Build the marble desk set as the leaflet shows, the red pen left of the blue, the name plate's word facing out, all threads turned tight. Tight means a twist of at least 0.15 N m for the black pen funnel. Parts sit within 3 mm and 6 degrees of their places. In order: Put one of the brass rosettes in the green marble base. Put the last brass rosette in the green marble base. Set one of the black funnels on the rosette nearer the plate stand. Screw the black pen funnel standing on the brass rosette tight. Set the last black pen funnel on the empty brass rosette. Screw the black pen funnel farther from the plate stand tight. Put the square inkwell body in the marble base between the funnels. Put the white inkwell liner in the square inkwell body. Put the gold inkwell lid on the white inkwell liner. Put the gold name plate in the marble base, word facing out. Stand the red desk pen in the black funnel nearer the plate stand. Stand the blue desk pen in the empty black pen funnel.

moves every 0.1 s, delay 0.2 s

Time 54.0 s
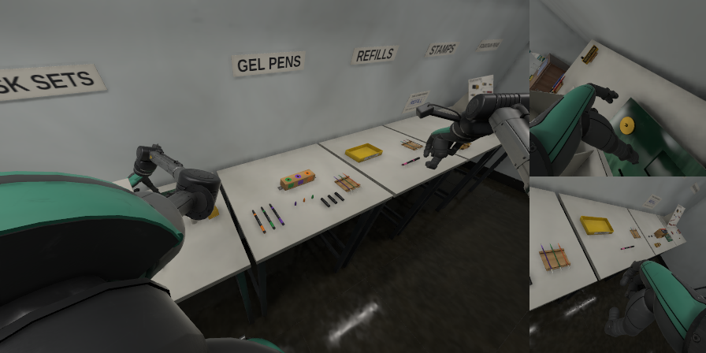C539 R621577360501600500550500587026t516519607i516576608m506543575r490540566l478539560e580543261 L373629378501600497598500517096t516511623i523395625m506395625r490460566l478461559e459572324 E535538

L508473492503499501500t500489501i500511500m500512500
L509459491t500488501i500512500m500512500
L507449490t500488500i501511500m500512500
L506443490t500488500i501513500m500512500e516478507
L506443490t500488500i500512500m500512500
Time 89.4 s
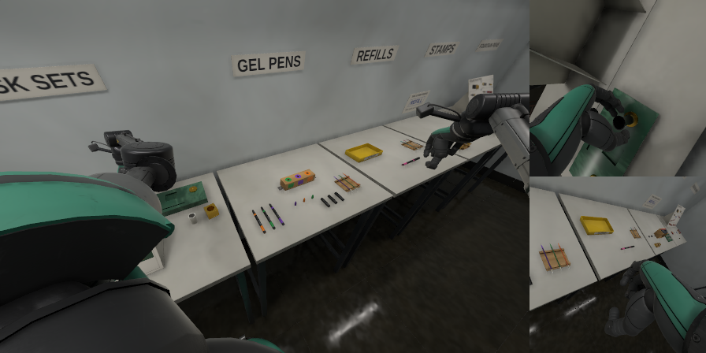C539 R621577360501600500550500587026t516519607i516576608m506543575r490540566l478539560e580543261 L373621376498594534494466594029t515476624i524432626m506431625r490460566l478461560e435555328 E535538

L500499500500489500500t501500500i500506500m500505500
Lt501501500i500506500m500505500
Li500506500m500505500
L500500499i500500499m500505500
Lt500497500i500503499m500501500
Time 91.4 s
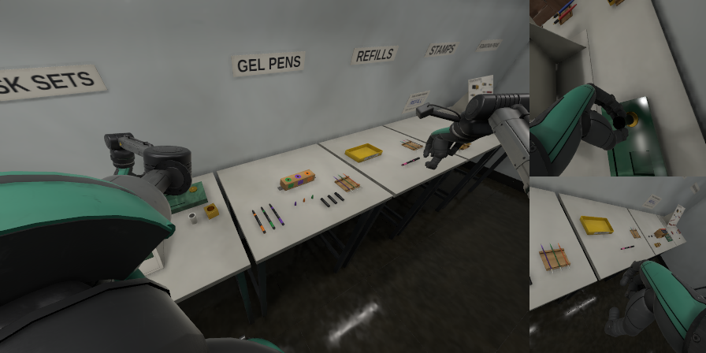C539 R621578360501600500550500587026t516519607i516576608m506543575r490540566l478539560e580543261 L372622377527594521573466560017t514473624i524442625m506440625r490459557l479459552e445559329 E535538

L499499505501552500500e504498501
L500499505501552500500
L501499505500553500500
L502499505500553499500
L502499504500552499500i499505498m500504499
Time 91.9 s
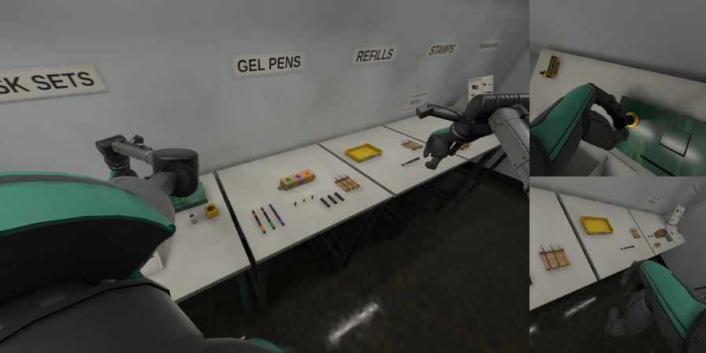C539 R621578360501600500550500587026t516519607i516576608m506543575r490540566l478539560e580543261 L372622378533594489590466472017t515473624i523443625m506441625r490457556l478458551e448560329 E535538

L503499504501552499500
L504499503500553499500e483495499
L504500502500553499500e481494498
L504500501500552499500t498486497e480497497
L504500500500552499500e479498496
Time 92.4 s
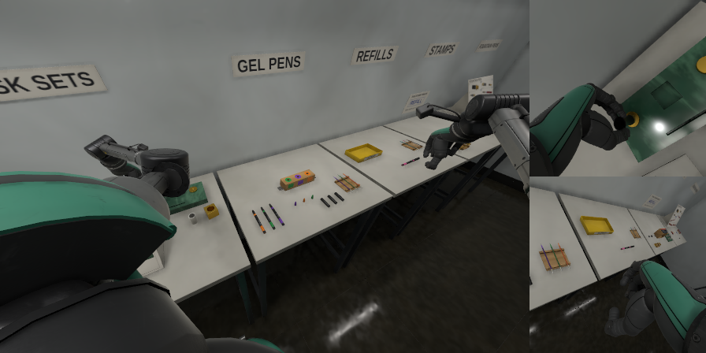C539 R621578360501600500550500587026t516519607i516576608m506543575r490540566l478539560e580543261 L372622378509594466526465410017t517474625i523443625m507442625r490457556l478458551e442560329 E535538

L504500499499553498500
L503500498499553498500
L503500498499550499500
L502500498500546499500t496487496m499503499
L502500498500537499500
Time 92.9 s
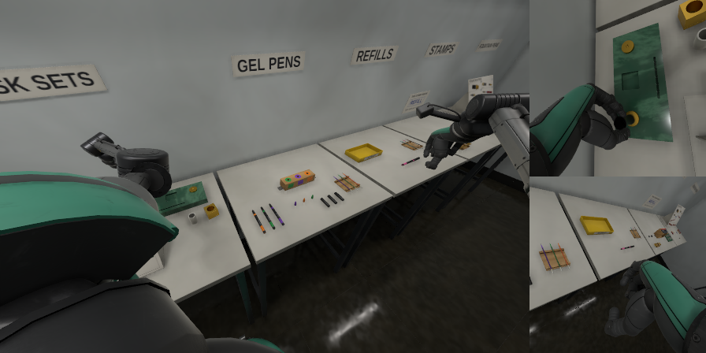C539 R621577360500600500550500587026t516519607i516576608m506543575r490540566l478539560e580543261 L373622378477594474439465429017t517474625i524443625m507442625r490457556l478458551e431559326 E535538

L501500498499527499500
L501501499499517499500t499495499i500503499m500501499
L500500500499508500500t501501500i500501500m501500500
Lt501502500i500499500m501499500
Lt501502500i499498500m500498500
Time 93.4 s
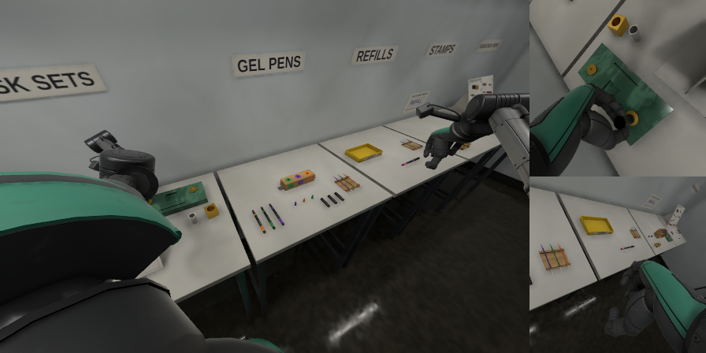C539 R621577360501600500550500587026t516519607i516576608m506543575r490540566l478539560e580543261 L373622378467594492409466476017t516473624i524442625m506441625r490457556l478458551e425558324 E535538

L501500500500500499500t500502500i499498500m500497500
Lt500503500i500497500m500496500
Lt499507500i500488499m500490500r500501502l500501501
Lt499504500i500490500r500502506l501502505
Lt499501500r500501505l500501504
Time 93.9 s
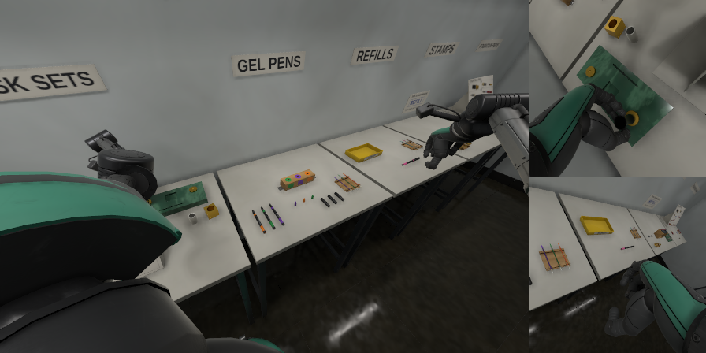C539 R621577360501600500550500587026t516519607i516576608m506543575r490540566l478539560e580543261 L374622378467594492408466479023t517476625i524439626m506438625r490457556l478458551e425558324 E535538

Lt499498500r500501503l500501503
Lr500502503l501502503
Lt499498500r500502504l501502503
L499500500500493500500r500501503
L498500500500484500500r500500502
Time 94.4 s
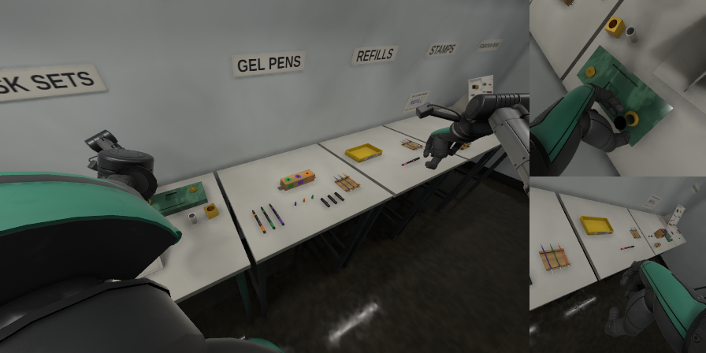C539 R621577360501600500550500587026t516519607i516576608m506543575r490540566l478539560e580543261 L374622378467594492408466479035t515479625i524429626m506429625r490460563l479461557e425558324 E535538

L498499500500473500500r500499501l500499501e511499504
L498499500500464501500r500499501
L498499501500456501500
L497499502500451500500l500500501
L497499502501449500500
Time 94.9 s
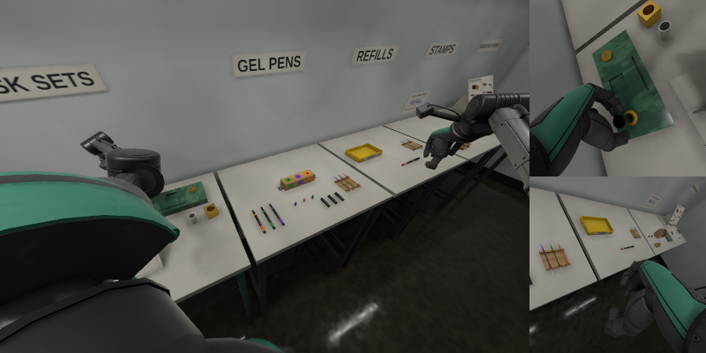C539 R621577360501600500550500587026t516519607i516576608m506543575r490540566l478539560e580543261 L373622377474594478428466440034t515478625i524429626m506429625r490460565l479461559e429558325 E535538

L496499501501448501500e523500507
L496499500500448501500e522499506
L496499500500448500500e519500504
L496499499500448500500e518501503
L496499499500448501500e517502503
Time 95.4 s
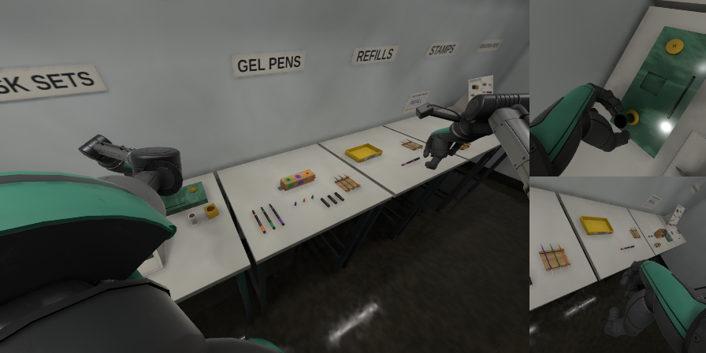C539 R621578360501600500550500587026t516519607i516576608m506543575r490540566l478539560e580543261 L372622377504594466509466407034t515478625i524429626m506429625r490460566l479461560e439559328 E535538

L497499498500448501500e515502502
L498500497500448500500
L498500497500448500500
L498500496500448501500
L499499496500447501500
